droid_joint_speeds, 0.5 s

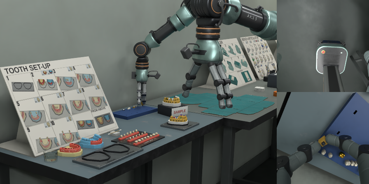R joints -16 52 44 75 -52 -102, 194 -679 856, 0 2 -100, 57 82 2, 52, tips 0 -12 144, 12 12 144, -12 102 129. L joints 31 -12 73 -11 -105 94, 572 144 1061, 0 0 -100, 0 -100 0, 126, tips 0 75 145, 12 -74 147, -12 -74 147. Torso joints 945. Base. Camera 1363 995 1293, -56 -81 -19, -83 56 2

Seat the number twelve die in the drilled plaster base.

[0.06, -0.01, -0.04, -0.02, -0.02, 0.63, 0.71, 0.000, 0.000, 0.000, 0.000, 0.000, 0.000, 0.000, 0.000, 0.000, 0.00, 0.00, 0.00, 0.00, 0.00, 0.00, 0.00, 0.000, 0.000, 0.000, 0.000, 0.000, 0.000, 0.000, 0.000, 0.000, 0.000, 0.000, 0.000, 0.000]
